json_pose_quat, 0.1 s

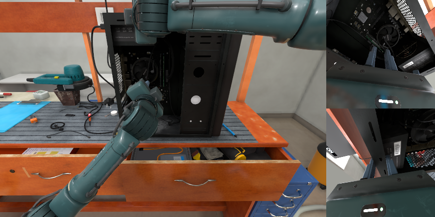R 630 73 1377, 96 29 0, 0 0 -100, 30. L 604 48 1174, 100 -1 0, 0 53 85, 24. Base. Head 0 29. Camera 121 0 1359, 88 0 -48, 0 -100 0
{"right": {"position": [0.630, 0.073, 1.377], "rotation": [0.568, -0.566, 0.422, -0.423], "gripper": 0.030}, "left": {"position": [0.604, 0.048, 1.174], "rotation": [0.620, 0.345, 0.616, 0.342], "gripper": 0.024}, "base": [0.000, 0.000, 0.000], "head": [0.001, 0.498]}

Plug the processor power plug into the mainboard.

{"right": {"position": [0.629, 0.072, 1.379], "rotation": [0.568, -0.567, 0.422, -0.421], "gripper": 0.000}, "left": {"position": [0.609, 0.050, 1.175], "rotation": [0.666, 0.243, 0.662, 0.241]}}
